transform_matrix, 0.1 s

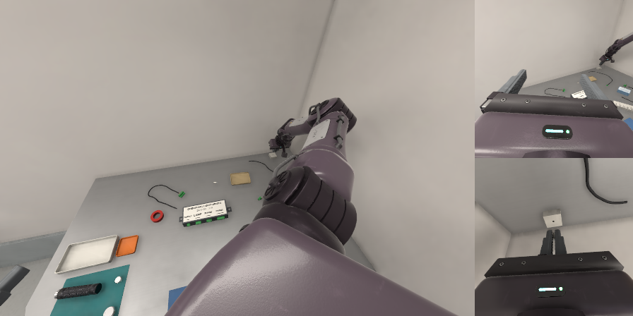R 283 -830 68, 29 -36 -89, 78 62 1, 4. L 463 82 424, 41 -91 -7, -90 -39 -18, 110. Base. Camera 96 -73 708, 37 -62 -69, -86 -52 0
right matrix: -0.550 0.783 0.291 0.283 0.696 0.622 -0.358 -0.830 -0.461 0.005 -0.887 0.068; gripper: 0.004
left matrix: -0.134 -0.902 0.411 0.463 -0.138 -0.393 -0.909 0.082 0.981 -0.179 -0.072 0.424; gripper: 0.110
base: 0.000 0.000 0.000

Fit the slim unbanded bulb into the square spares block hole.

right matrix: -0.554 0.783 0.283 0.282 0.694 0.622 -0.361 -0.830 -0.459 -0.003 -0.888 0.057; gripper: 0.007
left matrix: -0.135 -0.902 0.411 0.463 -0.137 -0.394 -0.909 0.082 0.981 -0.179 -0.071 0.424
